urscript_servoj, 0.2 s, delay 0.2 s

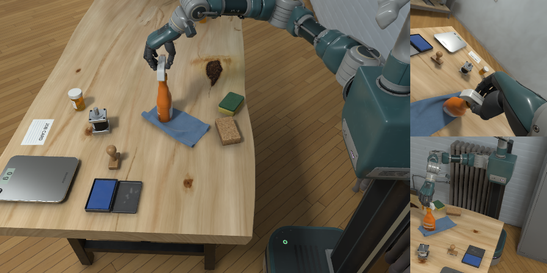R joints 97 63 -82 92 -103 67 -159, 622 -306 220, 4 -3 -100, 99 15 4, 24, tips 16 26 124, 21 66 126, 3 64 125, -13 63 122, -27 61 109. Torso joints 596. Camera 444 617 841, 3 -70 -71, -100 -4 0
servoj([1.6844, 1.1074, -1.4373, 1.6074, -1.7911, 1.1726, -2.7687])
rq_move(192)
set_thumb([0.016, 0.026, 0.124])
set_index([0.021, 0.066, 0.126])
set_middle([0.003, 0.064, 0.125])
set_ring([-0.013, 0.063, 0.122])
set_little([-0.027, 0.061, 0.109])
set_torso([0.596])

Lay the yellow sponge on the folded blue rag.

rq_move(122)
set_thumb([0.016, 0.014, 0.124])
set_index([0.021, 0.080, 0.126])
set_middle([0.003, 0.080, 0.125])
set_ring([-0.013, 0.079, 0.122])
set_little([-0.028, 0.081, 0.109])
